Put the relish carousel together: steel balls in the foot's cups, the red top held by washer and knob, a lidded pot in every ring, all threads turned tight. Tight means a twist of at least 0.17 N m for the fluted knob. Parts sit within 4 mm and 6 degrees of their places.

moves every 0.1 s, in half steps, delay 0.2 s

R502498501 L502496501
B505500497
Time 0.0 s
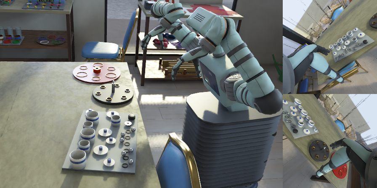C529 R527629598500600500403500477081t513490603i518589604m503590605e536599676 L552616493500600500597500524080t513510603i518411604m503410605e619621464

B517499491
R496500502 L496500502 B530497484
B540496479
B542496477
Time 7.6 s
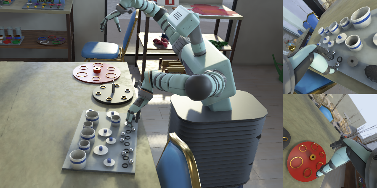C529 R470629660500600500401500485081t513490603i518589604m503590605e542614712 L507685512500600500558500581031t513482604i518438605m504438605e560617472

L503508499t500496500i500502500m500501500
Lt500499500m500501500
L502498501t500498500
Lt500494499i500504499m500503499
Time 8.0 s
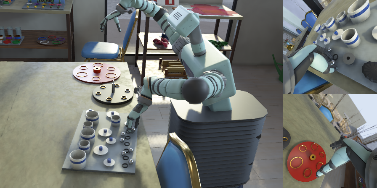C529 R470629660500600500401500485081t513490603i518589604m503590605e542614712 L507690512500600501558499581025t513479604i518441605m504442605e558619472

Lt500496500i500504500m500505500
Lm500505500
Lt500498501i500503501m500504501
Lt500501500i500504500m500499500
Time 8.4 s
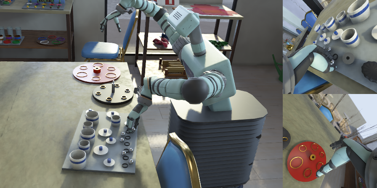C529 R470629660500600500401500485081t513490603i518589604m503590605e542614712 L507691512500600501558499581017t513475604i518445605m504445605e558619472

Li500505500
Lt500496499i500502499m500503499
Lt501491498i500503499m500505499
Lt500493498i500501499m500504499
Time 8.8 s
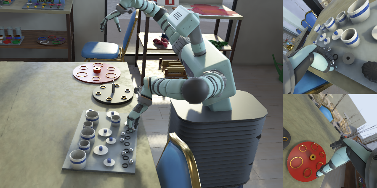C529 R470629660500600500401500485081t513490603i518589604m503590605e542614712 L507691512500600501558499581016t513476605i518448606m504446605e558619472

Lt500493498i500503499
Lt500493498i500504499
Lt500492498
Lm500504499
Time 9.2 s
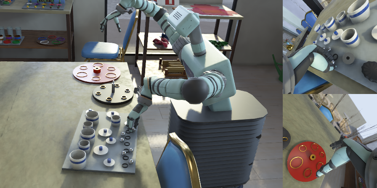C529 R470629660500600500401500485081t513490603i518589604m503590605e542614712 L507691512500600501558499581014t513474604i518447605m503448605e558619472

hold
hold
hold
L501498498
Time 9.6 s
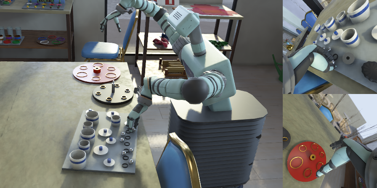C529 R470629660500600500401500485081t513490603i518589604m503590605e542614712 L507691512500600501558499581013t513474604i518448605m503448606e558619472

hold
hold
L502476501
L498456508
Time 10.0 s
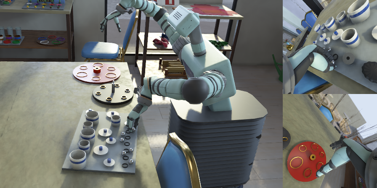C529 R470629660500600500401500485081t513490603i518589604m503590605e542614712 L507691512500600501558499581013t513474604i518448605m503448606e558619472

L489448533500502500500
L478448559499508502500
L470458577500514500500
L463472588500520500500
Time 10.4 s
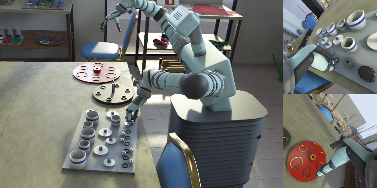C529 R470629660500600500401500485081t513490603i518589604m503590605e542614712 L505682517500600501560499580013t513474604i518448605m503448606e557616474

L463482592500526500500t501491498i499505498m500505498
L463484592500530500500t501490498i499506498
L463486592502532501500t501490497
L465488593502532501500
